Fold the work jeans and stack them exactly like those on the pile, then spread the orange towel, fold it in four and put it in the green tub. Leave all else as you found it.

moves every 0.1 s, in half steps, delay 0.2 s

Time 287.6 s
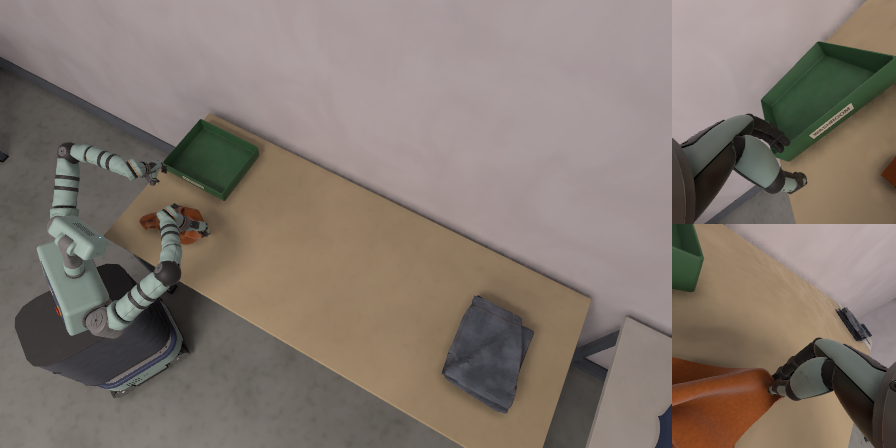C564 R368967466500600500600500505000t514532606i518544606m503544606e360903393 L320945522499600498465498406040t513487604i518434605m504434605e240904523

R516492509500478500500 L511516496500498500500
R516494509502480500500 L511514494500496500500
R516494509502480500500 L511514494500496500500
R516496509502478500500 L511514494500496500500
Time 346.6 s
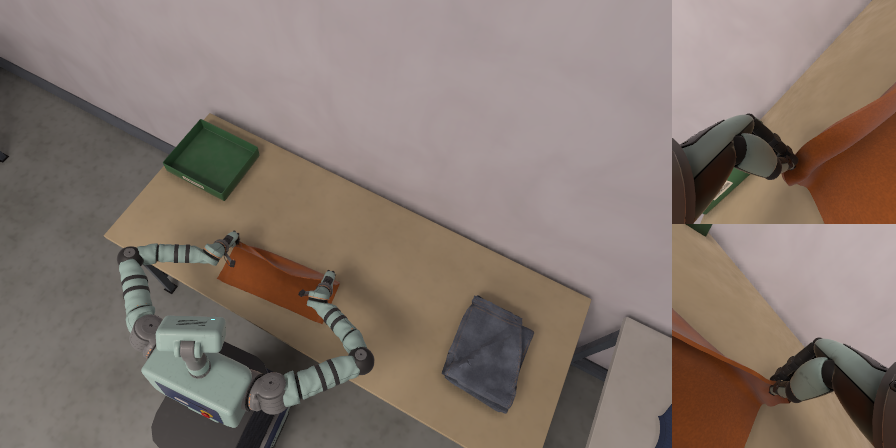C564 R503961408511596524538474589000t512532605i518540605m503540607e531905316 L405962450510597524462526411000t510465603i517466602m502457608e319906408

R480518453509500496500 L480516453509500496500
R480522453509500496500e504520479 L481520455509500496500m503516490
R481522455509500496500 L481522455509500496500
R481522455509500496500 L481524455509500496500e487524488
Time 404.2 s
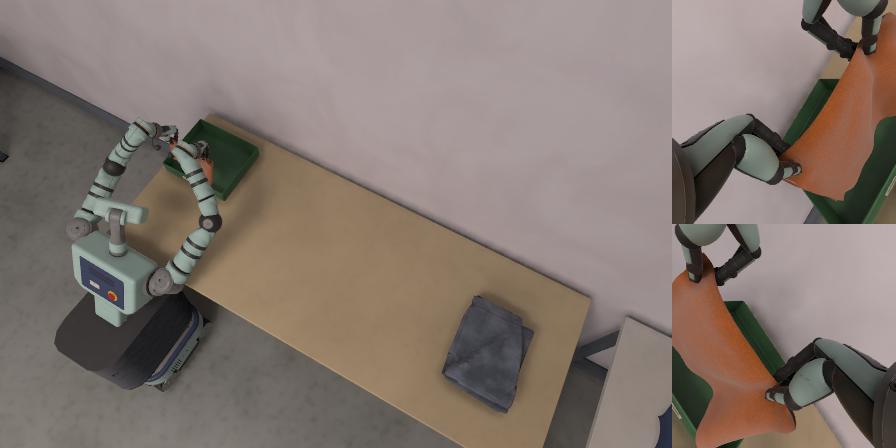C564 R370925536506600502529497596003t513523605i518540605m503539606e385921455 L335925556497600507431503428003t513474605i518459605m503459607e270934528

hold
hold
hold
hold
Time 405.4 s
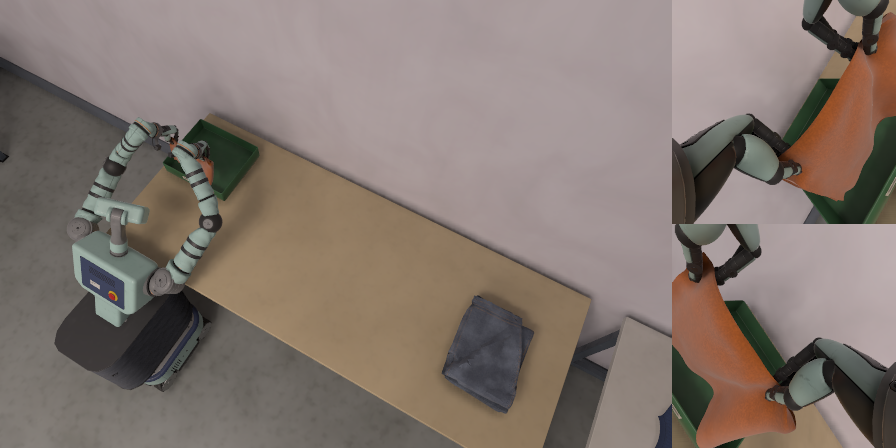C564 R370924536506600502529497596003t513523605i518540605m503539606e385921455 L335924556497600507431503428003t513474605i518459605m503459607e270934528

hold
hold
hold
hold
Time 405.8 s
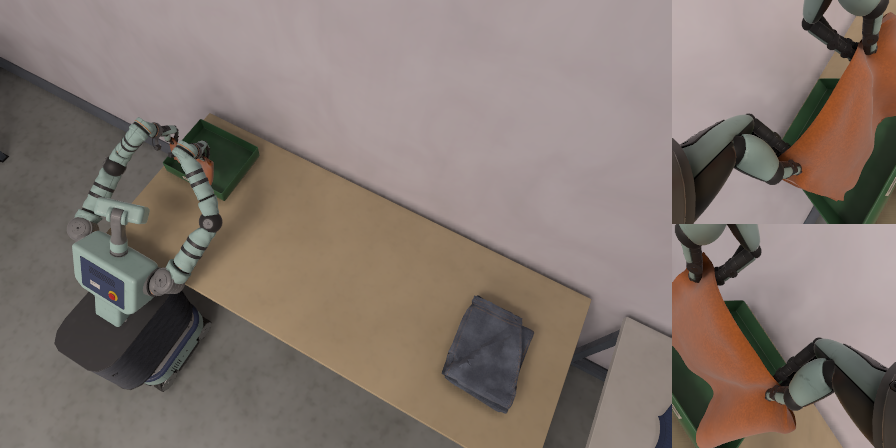C564 R370924536506600502529497596003t513523605i518540605m503539606e385921455 L335924556497600507431503428003t513474605i518459605m503459607e270934528

hold
hold
hold
hold
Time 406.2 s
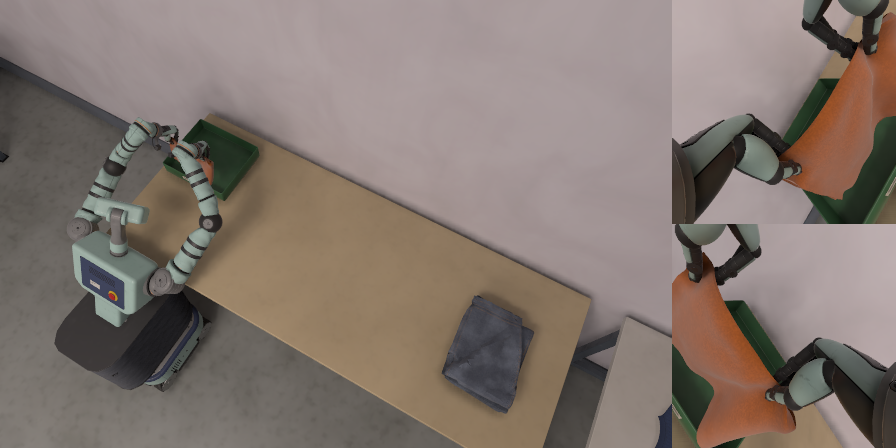C564 R370924536506600502529497596003t513523605i518540605m503539606e385921455 L335924556497600507431503428003t513474605i518459605m503459607e270935528

R501500504 L498500502
R502504512 L502504510
R506512519 L504510518
R509516525 L505514524
R508522527 L507520525
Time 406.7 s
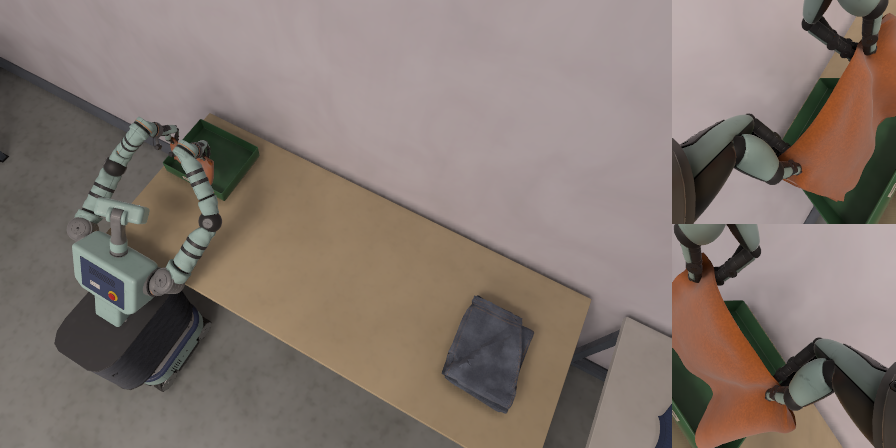C564 R371926538505600502529497596003t513523605i518540605m503539606e384922457 L335925558497600507431503428003t513474605i518459605m503459607e271936528

R509526525 L506526521
R508530519 L505530515
R504536511502500500500 L504534511504500497500
R504540507504500497500 L504540507
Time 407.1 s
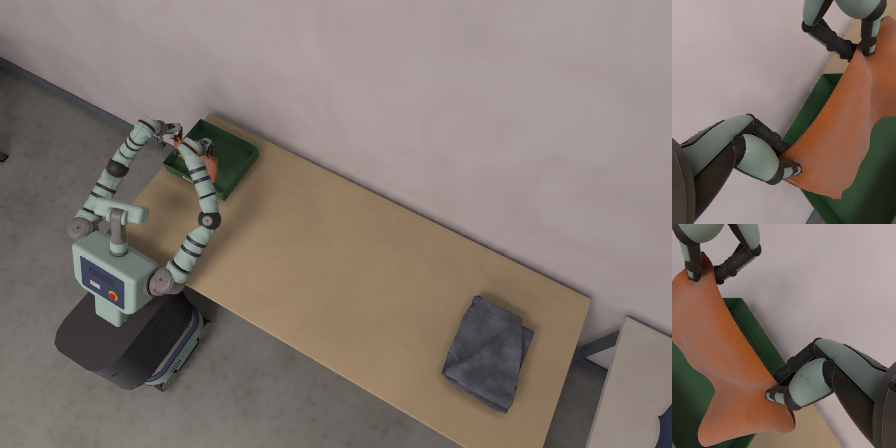C564 R373931544506600501529497596003t513523605i518540605m503539606e383926460 L337931564497600506431503427003t513474605i518459605m503459607e272940529

R505542505504500497500 L503542504502500498500
R503542505504500499500 L503542505504500497500
R504540507504500499500 L504542507
R508538511504500499500 L504538511502500500500
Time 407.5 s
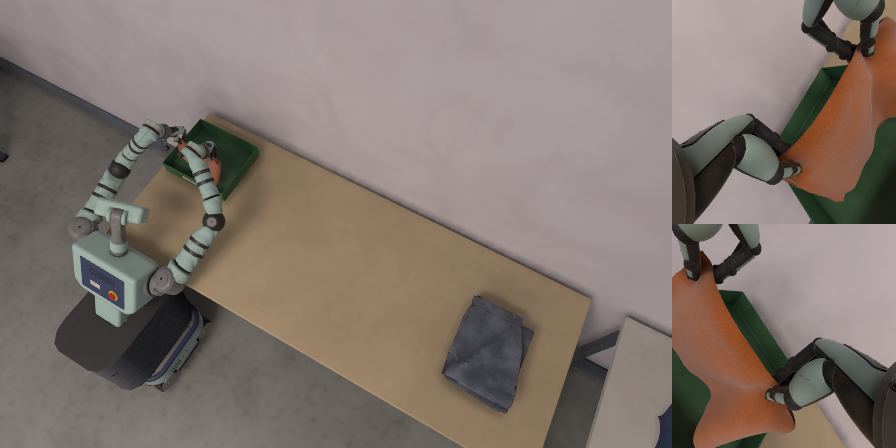C564 R374941547507600504529495595003t513523605i518540605m503539606e387932460 L339941566499600509431505428003t513474605i518459605m503459607e270948532

R509536514504500499500 L507536515504500497500
R510534518504500497500 L510534516504500497500
R510532520504500497500 L510534520504500499500
R510530520 L510530520504500499500
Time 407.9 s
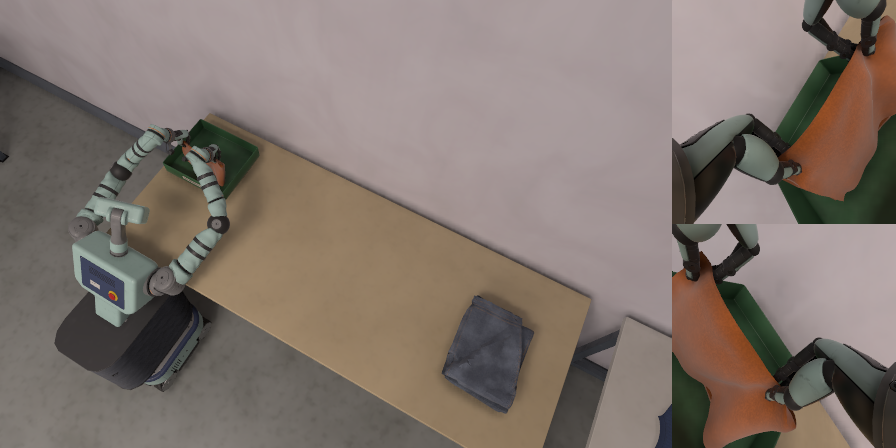C564 R376950550508599506529492595003t513523605i518540605m503539606e389938461 L340950570500599511431508428003t513474605i518459605m503459607e269955533

R512524518504500499500 L510524516504500497500
R509516513 L507516513
R504510507 L504510509
R500502502 L500502502502500500500
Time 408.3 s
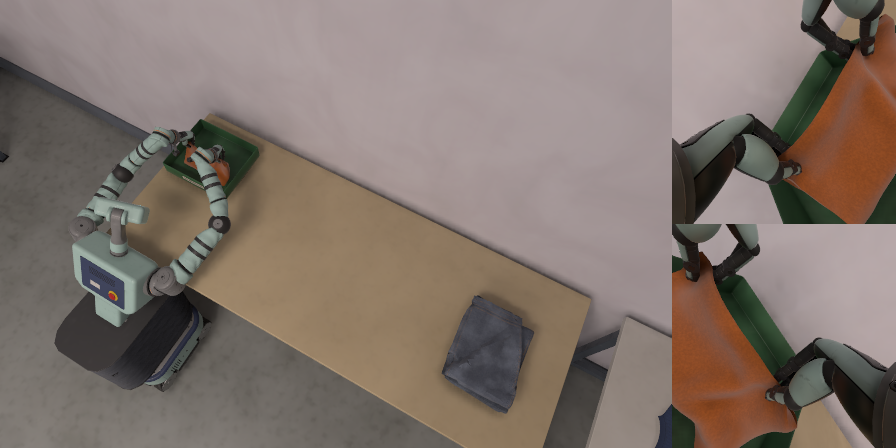C564 R379957555509599508529489595003t513524605i518540605m503539606e389942462 L343957575501599513432510428003t513474605i518458605m503459607e269958533

R500498498502500498500 L498498498
hold
hold
hold
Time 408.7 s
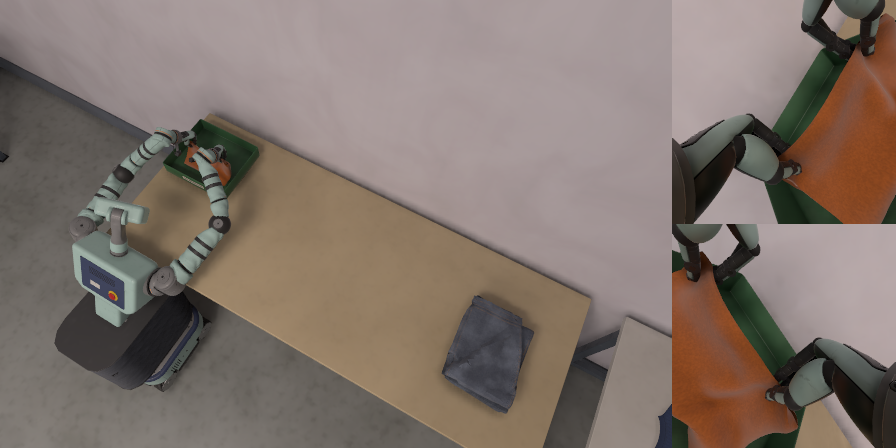C564 R379958556510599509529488595003t513524605i518540605m503539606e389942463 L344958576501599514432511428003t513474605i518458605m503459607e269958533

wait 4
Le496494501
L499496496e483476506
Le473462506
L497494496e472458504
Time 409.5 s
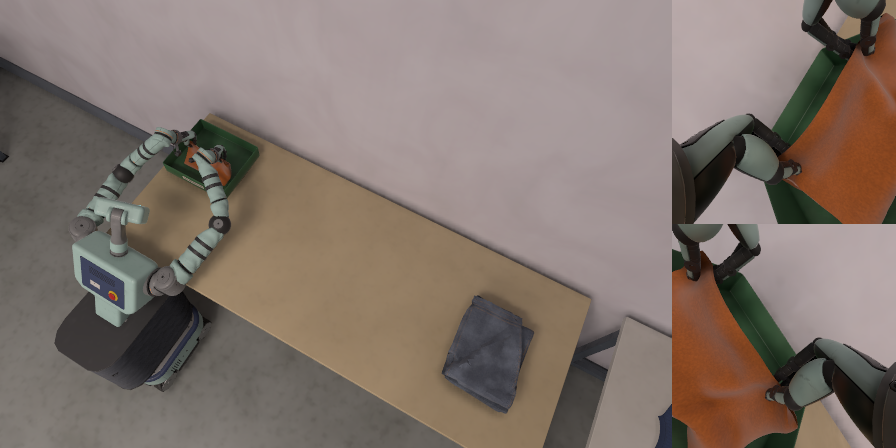C564 R379958556510599509529488595003t513524605i518540605m503539606e389942463 L344958576501599514432511428003t513474605i518458605m503459607e267956534

Le476456501
R500498498 Le479458498
L498496498e483456495
Le491474496
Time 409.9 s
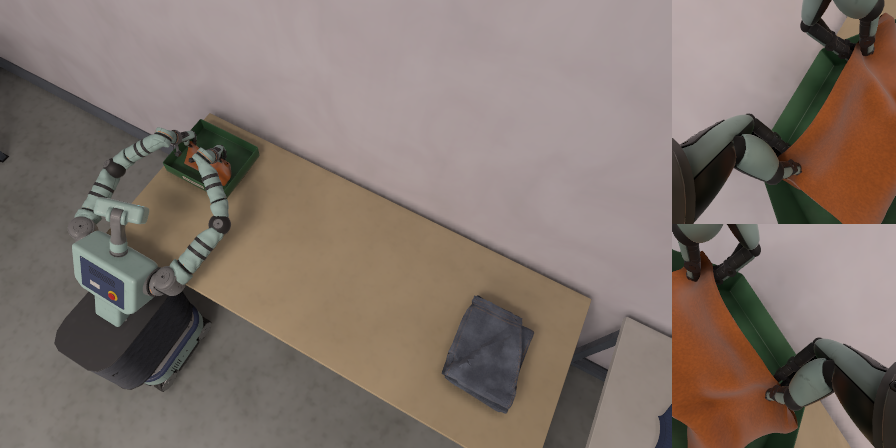C564 R379958556510599509529488595003t513524605i518540605m503539606e389942463 L344958575501599514432511428003t513474605i518458605m503459607e261945535

hold
L498496498
L498496498
hold
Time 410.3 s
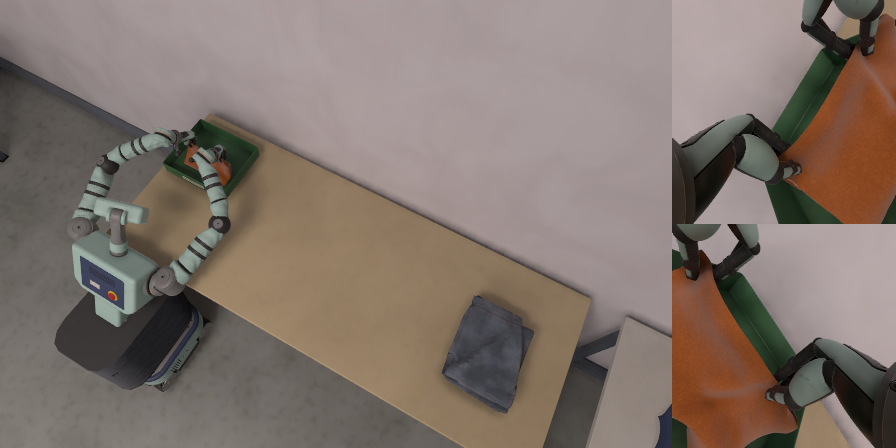C564 R379958556510599509529488595003t513524605i518540605m503539606e389942463 L344958575501599514432511428003t513474605i518458605m503459607e259941534

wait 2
R500500500 L500500500
R503506504 L503506505
R506510509 L506512511502500498500
R507514513502502500500 L507514513
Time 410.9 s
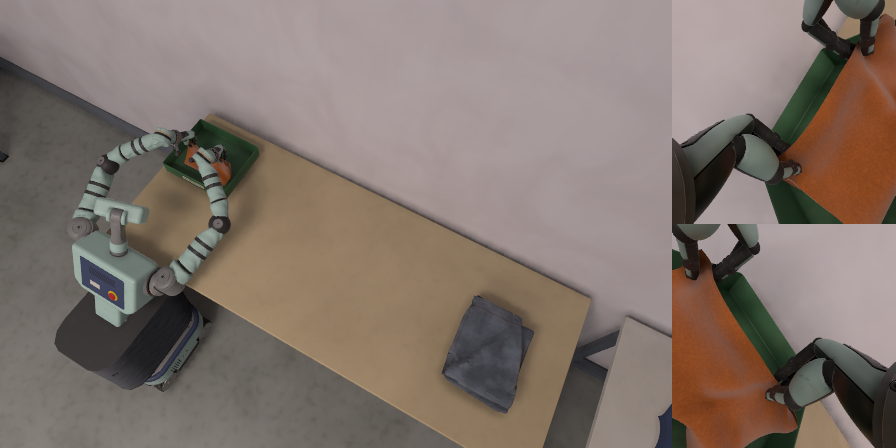C564 R380959557510599509529488595003t513524605i518540605m503539606e389943463 L344958576501599514432511428003t513474605i518458605m503459607e260942534

R510518516504502499500 L508516517504500499500
R510520518 L510520518504500499500
R512522518504500499500 L512522520
R512522518 L512522520504500497500
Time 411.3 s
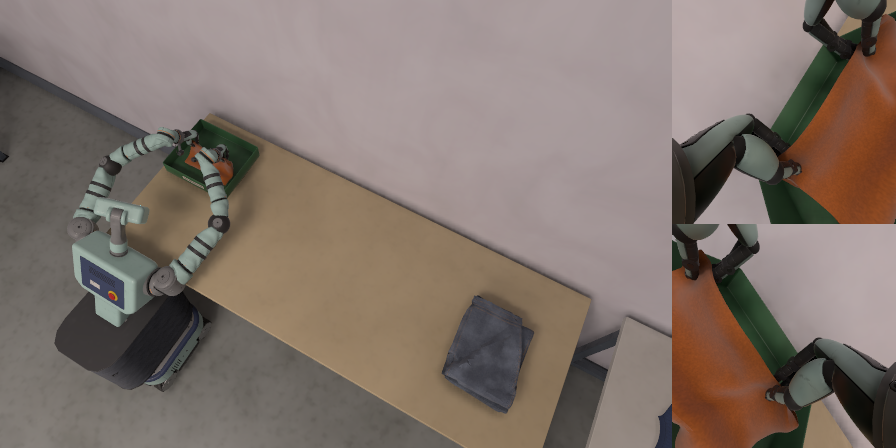C564 R382963561510599510529487595003t513524605i518540605m503539606e387945465 L346962580502599515432513428003t513474605i518458605m503459607e262945534

R512522518 L510522520
R510520518504500497500 L510522520
R510522520 L510522520502500500500
R512522520 L510522518504500499500
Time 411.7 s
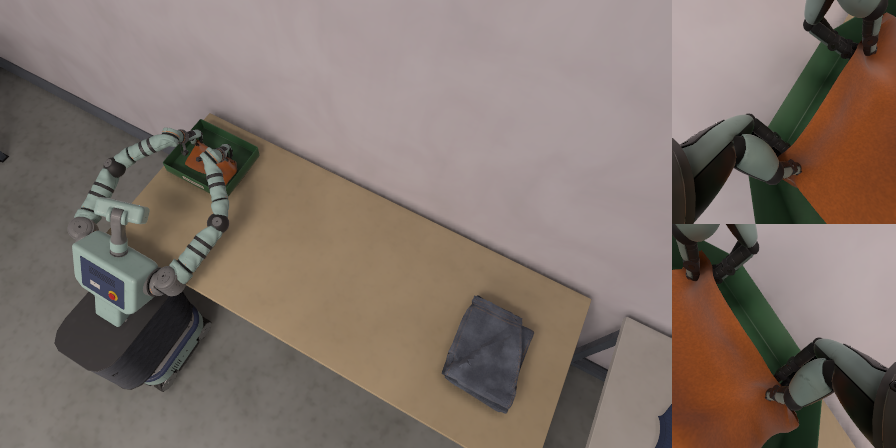C564 R384969566511599511529486595003t513524605i518540605m503539606e385948468 L349968585503599517432514428003t513474605i518458605m503459607e266948533

R510520516502500500500 L510518516504500497500
R507516513 L507516515
R506510509 L504512509
R505506505 L503506505502500500500
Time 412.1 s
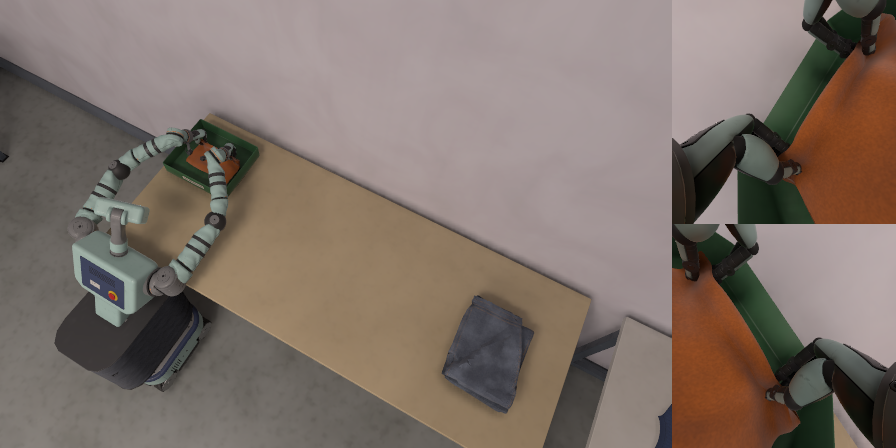C564 R387974571511599512529485594003t513524605i518540605m503540606e381951471 L352973590504598518432516428003t513474605i518458605m503458607e270951532

R500502500504500497500
R499498496
L497498496
hold
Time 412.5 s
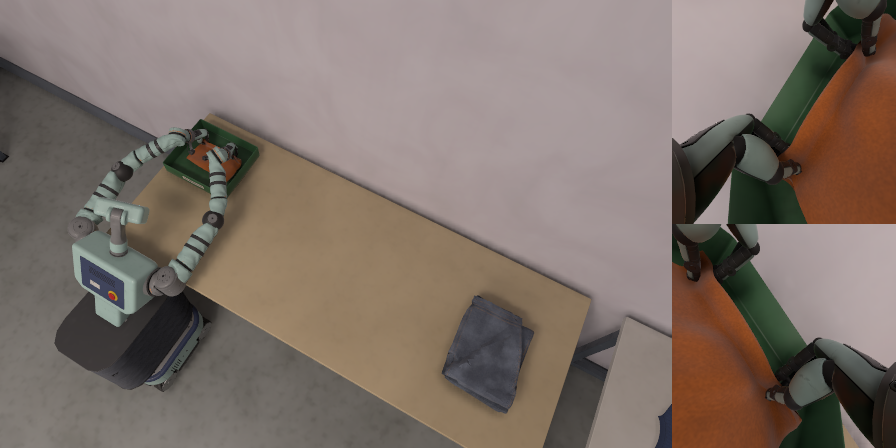C564 R388976572512598514529483594003t513524605i518540605m503540606e380951471 L353975592504598518432516428003t513474605i518458605m503458607e271951532

hold
hold
R499498494
hold
R497498495
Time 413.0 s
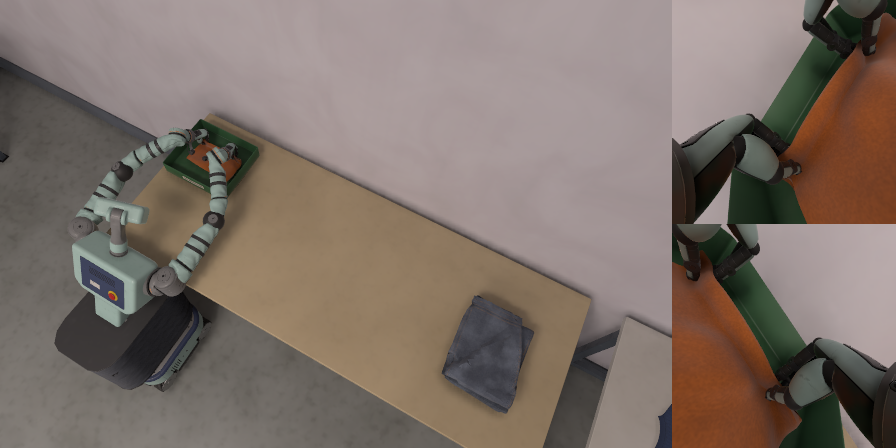C564 R388976572512598514529483594003t513524605i518540605m503540606e380951471 L353975592504598518432516428003t513474605i518458605m503458607e271951532

hold
hold
R499496496t503534485 L500496498t503467485m501514491
R500496498t502524491i498490494m501498496 L500496500t502478492i499511495m500504496
R500494500t500503499i500511501m500516501 L500494500t500500499i500490500m499485500
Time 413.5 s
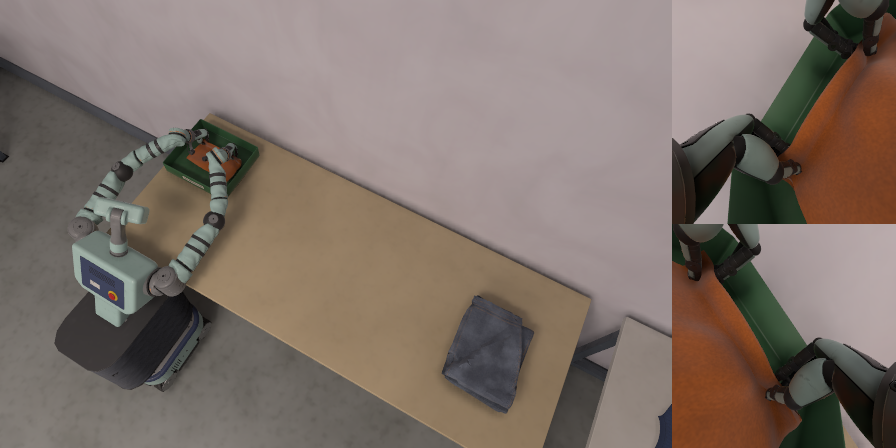C564 R388976572512598514529483594003t513524605i518540605m503540606e380951471 L353975592504598518432516428003t513474605i518458605m503458607e271951532

R500492502t499486500i499523501m500528501 L502492500t499517500i500474501m500476499
R500492502t498482500i497526501m501523500 L502492502t498520500i497474499m501475499
R500492502500500500500i498522499m501513498 L502492502i497480498m501485498
R500492502t500493500i498510499m501506498 L502490502t500507500i499493499
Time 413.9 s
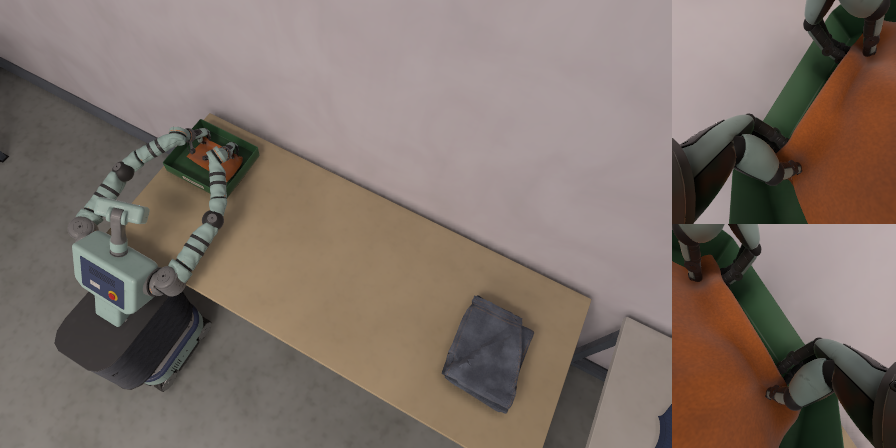C564 R388975573512598514529483594027t513519605i520556606m502560607e378951472 L353975593504598518432516428027t513481605i519442607m503440607e274950530

R500492500t500499500i499502499 L500492500t500501500
R500492498 L500494498
R500494498 L500494498i500501500
hold
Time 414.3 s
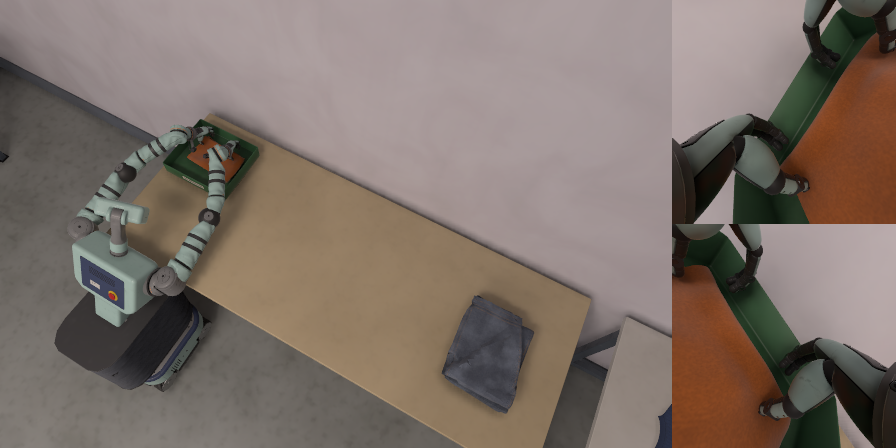C564 R389974575512598514529483594049t512508605i518570605m504569605e374949474 L354974594504598518432516428049t512492605i518430605m504430605e276949529

hold
hold
hold
hold
hold
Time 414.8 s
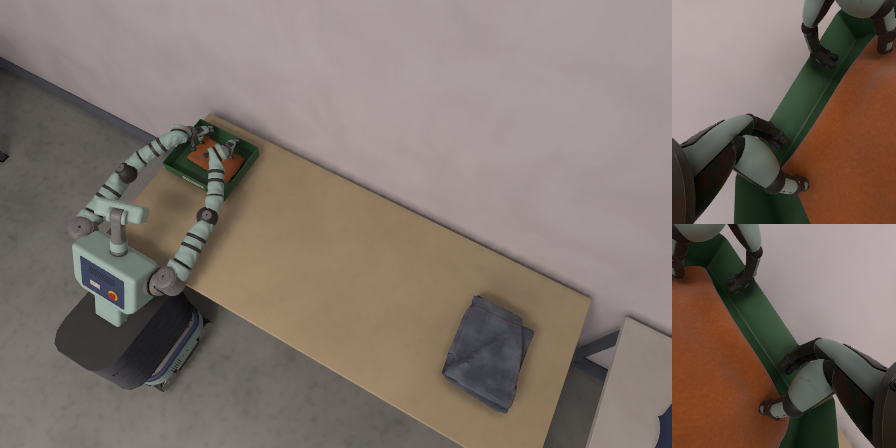C564 R389974576512598514529483594048t512509605i518570605m504570605e373949474 L355973595504598518432516428048t512491605i518430605m504430605e277949528

hold
hold
hold
R496498491 L494498493
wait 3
R496486493t500494500i500506500m500506500 L496486493t500506500i500494500m500494500
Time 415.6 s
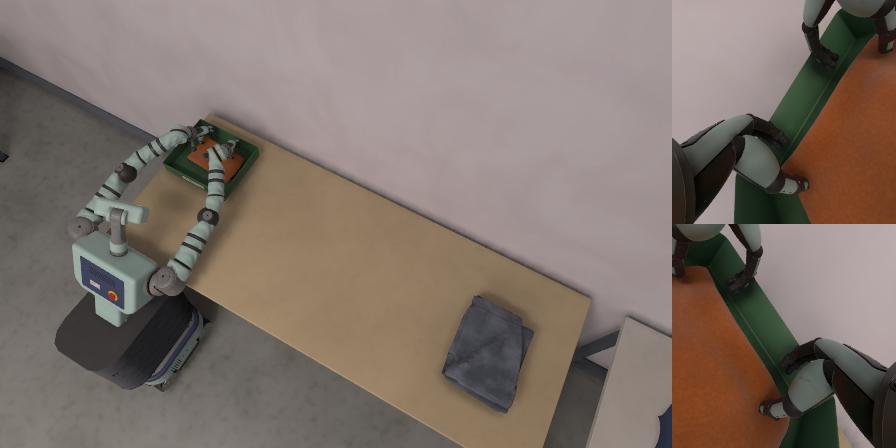C564 R389974575512598514529483594048t512509605i518570605m504570605e374949474 L355973595504598519432516428048t512491605i518430605m504430605e277949529

R496472489 L496472491
R493458485 L491458487
R492448481502500502500 L488448482500500498500
R492438473505500503500 L481440477501500494500
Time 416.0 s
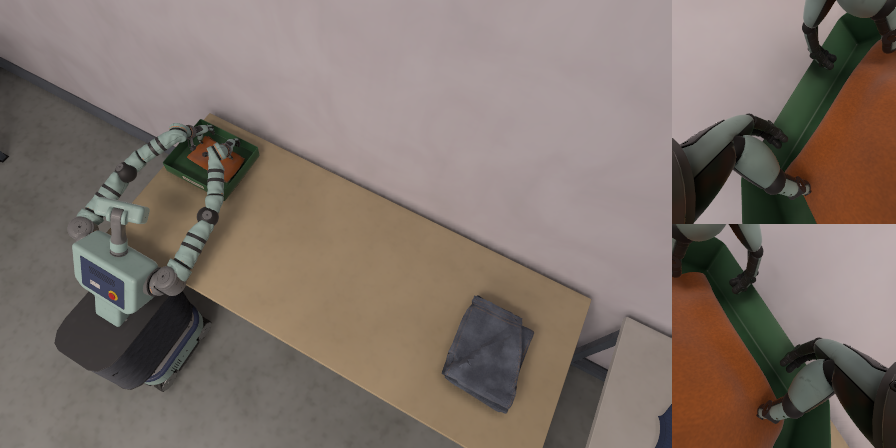C564 R389969574512598514529483594059t512504605i518575605m504575605e374947474 L354968594504598518432516428059t512496605i518425605m504425605e277947528

R492432463507498505500 L472434475500502490500
R493434455509498504500e546480468 L465434470498502488500e449482519
R493436448509498504500 L460438465498502490500
R495444446507498505500 L456446464498504490500
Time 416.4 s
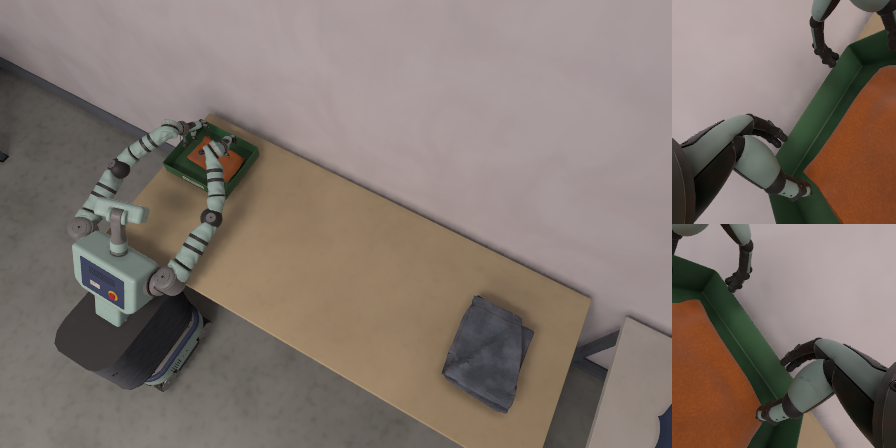C564 R387955568510598519529479593060t512503605i518575605m504576605e382942468 L349955589511598518433521429060t512497605i518425605m504424605e267942532

R497452445505496505500 L456454466498504490500
R497460445503494504500 L457462468499504494500
R498464443500494502500 L457464468500506500500
R500466441498494500500 L454464467498506500500
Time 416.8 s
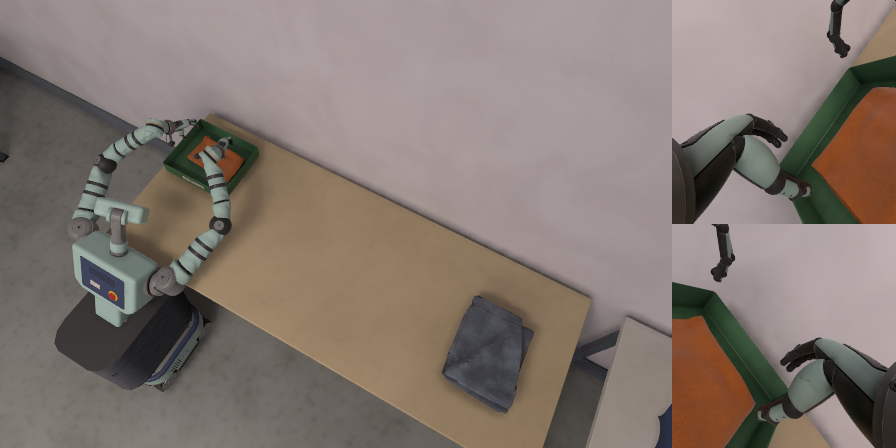C564 R386945557507597524527475593060t512503605i518575605m504576605e393939458 L340945582518597518432525431060t512497605i518425605m504424605e253940535

R502466438498494500500 L452466465498506500500
R503468436500494502500 L450470463498508500500
R505470434500494502500 L450470463498508500500
R506472431498492500500 L450472463500506500500
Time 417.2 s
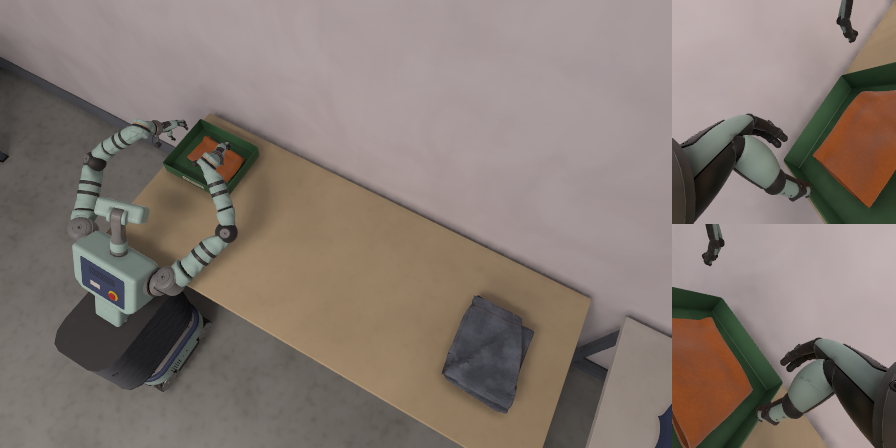C564 R387938544506597525523474594060t512503605i518575605m504576605e400937449 L330938574519597517429526434060t512497605i518424605m504424605e243938535

R508474429498492500500 L448474464500506500500
R509476427500494500500 L443476463498506500500
R511478424500494500500 L441478461498506500500
R512482420498494502500 L441480459498508500500
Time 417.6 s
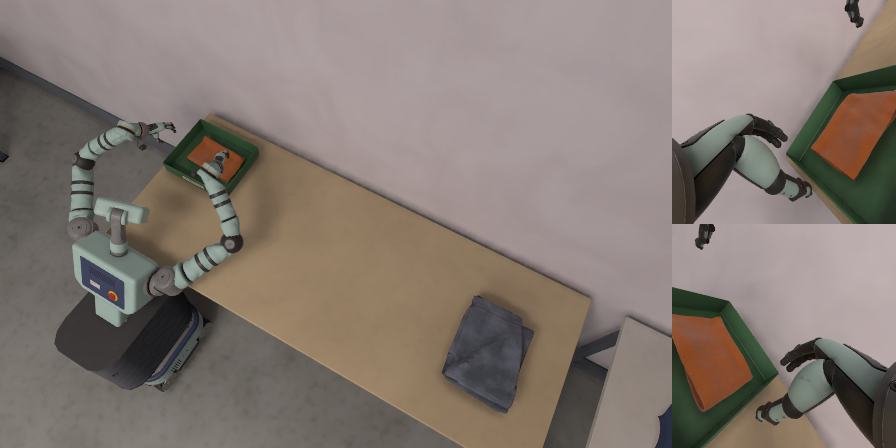C564 R389933528505597526518474595060t512503605i518575605m504576605e406936437 L319933567520597517426526438060t512497605i518424605m504424605e231936534

R512486420498494502500 L441484461498508500500
R513488426498494500500 L444490465498506500500
R511490434498494500500 L450494467498504500500
R508494449 L460494476498504500500
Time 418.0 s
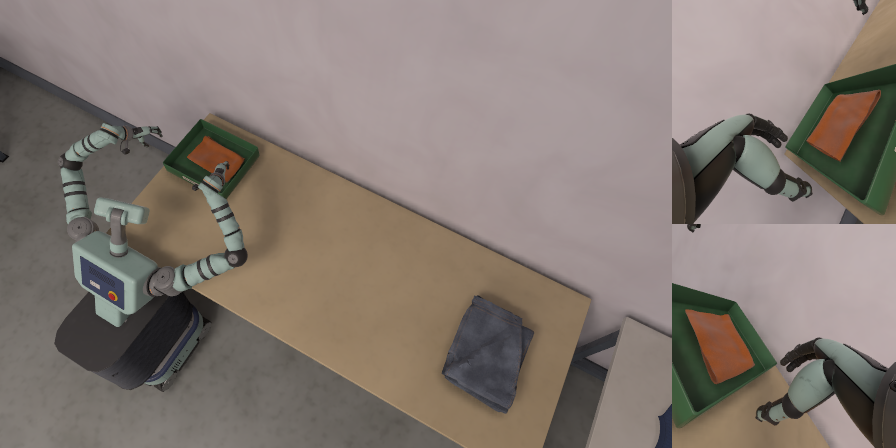C564 R392930511504596526514474595060t512503605i518575605m504576605e411936422 L306930558521596516423527441060t512497605i518424605m504424605e218936531

R507498464498498500500 L472496483
R504498481 L486498491
hold
hold
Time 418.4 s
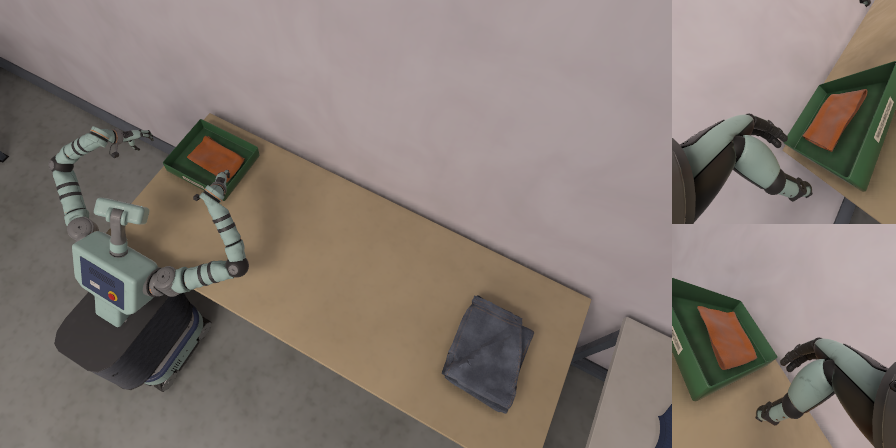C564 R393930503503597526512474596060t512503605i518575605m504576605e413937415 L300930554521596515422526443060t512497605i518424605m504424605e212936529

hold
hold
hold
L500496500
R500496500 L500496502
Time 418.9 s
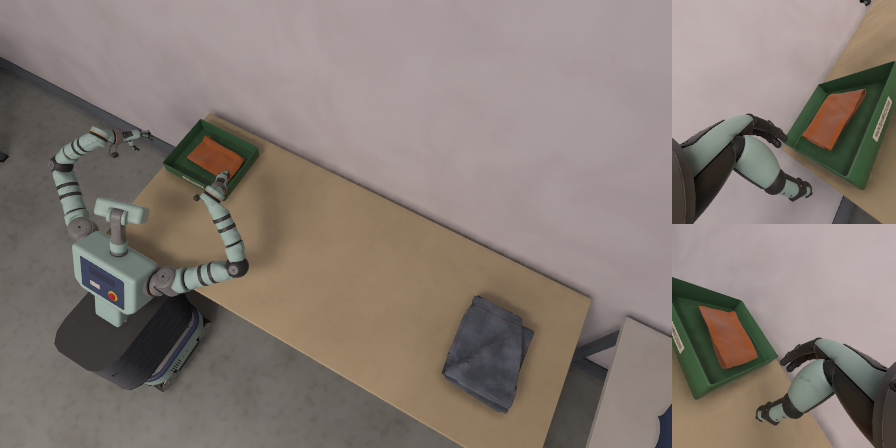C564 R393929503503597525512475596060t512503605i518575605m504576605e413936415 L300930554521597515422526443060t512497605i518424605m504424605e212936529

hold
hold
hold
hold
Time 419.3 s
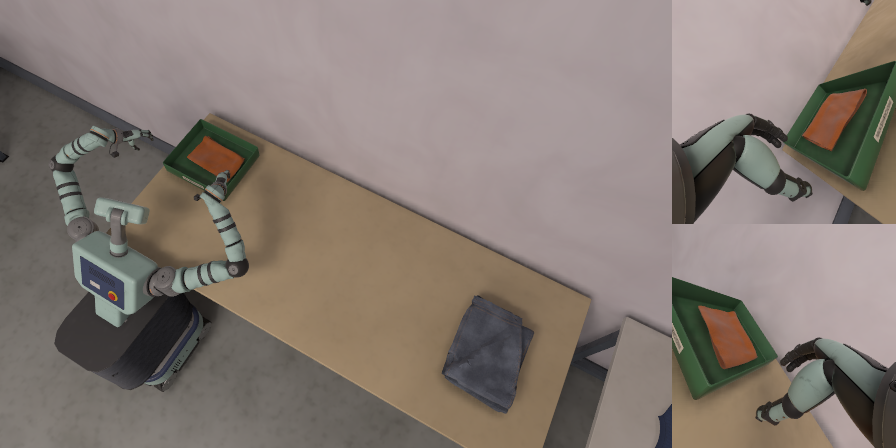C564 R394929504503597525512475596060t512503605i518575605m504576605e413936415 L300930555521597515422526442060t512497605i518424605m504424605e213936529

hold
hold
hold
hold
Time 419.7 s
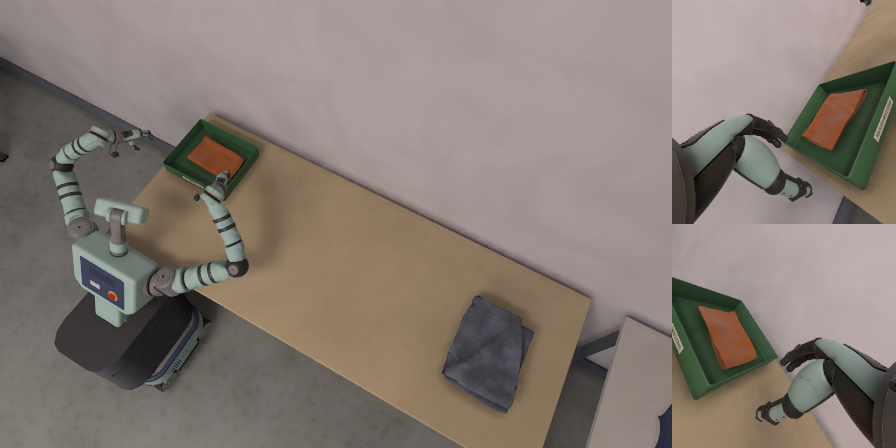C564 R394929504503597525512475596060t512503605i518575605m504576605e413936415 L300930555521597515422526442060t512497605i518424605m504424605e213936529

hold
hold
hold
hold
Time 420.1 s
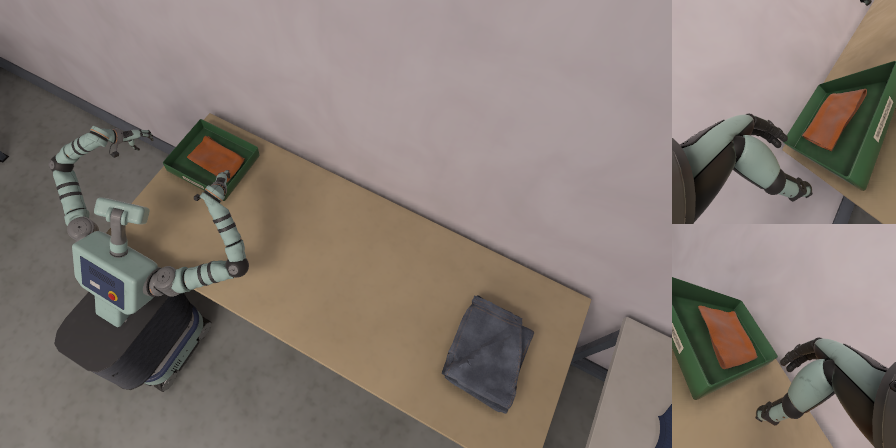C564 R394929504503597525512475596060t512503605i518575605m504576605e413936415 L300930555521597515422526442060t512497605i518424605m504424605e213936529

done
